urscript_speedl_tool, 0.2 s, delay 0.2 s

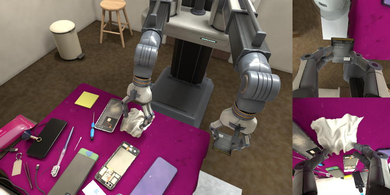R -32 583 413, -15 93 -33, 82 -7 -57, 64, tips 0 -42 145, 12 39 146, -12 39 146. L 268 548 308, 2 100 -1, -89 2 45, 38, tips 0 28 146, 12 -27 147, -12 -27 147. Camera 629, 1 75 67, 100 -2 0

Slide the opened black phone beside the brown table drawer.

speedl(in_tool([-0.149, 0.088, 0.078, 0.02, -0.34, 0.19]), a=5) # right
rq_move(127) # right
set_thumb([0.000, 0.000, 0.000]) # right
set_index([0.000, 0.000, 0.000]) # right
set_middle([0.000, 0.000, 0.000]) # right
speedl(in_tool([0.000, 0.000, 0.000, 0.00, 0.00, 0.00]), a=5) # left
rq_move(208) # left
set_thumb([0.000, 0.000, 0.000]) # left
set_index([0.000, 0.000, 0.000]) # left
set_middle([0.000, 0.000, 0.000]) # left
